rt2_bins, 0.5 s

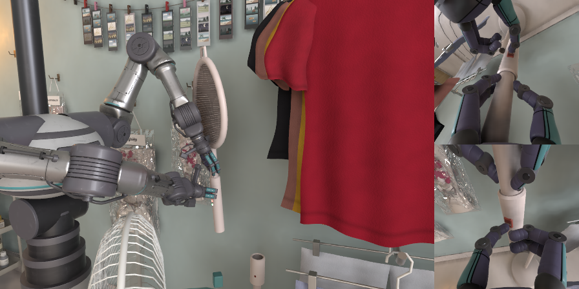R 275 278 752, 9 94 -33, 100 -9 0, 0, tips 0 -2 97, 8 8 72, -8 8 72. L 282 296 810, 33 24 -91, -77 63 -11, 13, tips 0 12 95, 8 -12 96, -8 -13 97. Camera 635 -453 1025, -41 90 -17, 91 41 0

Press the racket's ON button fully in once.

0 126 126 128 128 128 128 255 128 130 127 128 128 128 128 128 128 128 128 128 128 128 128 254 128 128 128 128 128 128 128 129 127
